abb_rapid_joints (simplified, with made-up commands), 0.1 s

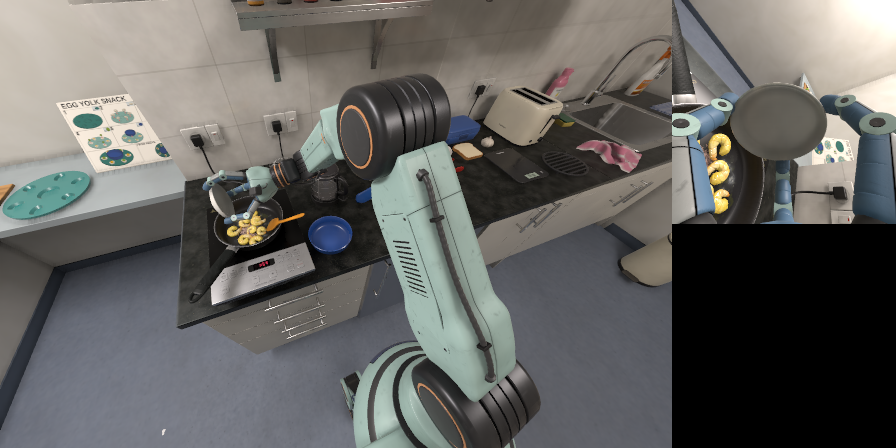R joints -8 36 95 88 71 -75, 538 322 222, 6 97 -25, 87 7 49, 91, tips 0 -59 147, 45 23 147, -45 24 147. Torso joints 310. Base. Head -20 52. Camera 41 184 646, 58 -21 -78, -34 -94 0
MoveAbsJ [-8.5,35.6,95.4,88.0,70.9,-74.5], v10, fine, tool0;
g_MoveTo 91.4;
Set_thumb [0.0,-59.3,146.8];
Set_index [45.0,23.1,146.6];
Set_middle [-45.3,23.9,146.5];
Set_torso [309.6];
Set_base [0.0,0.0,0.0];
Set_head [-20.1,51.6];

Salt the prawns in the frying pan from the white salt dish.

MoveAbsJ [-8.8,31.2,93.9,78.2,66.0,-66.5], v400, fine, tool0;
g_MoveTo 76.3;
Set_thumb [0.0,-47.3,146.8];
Set_index [31.8,12.9,144.5];
Set_middle [-32.0,15.0,144.7];
Set_base [-0.1,-0.1,0.0];
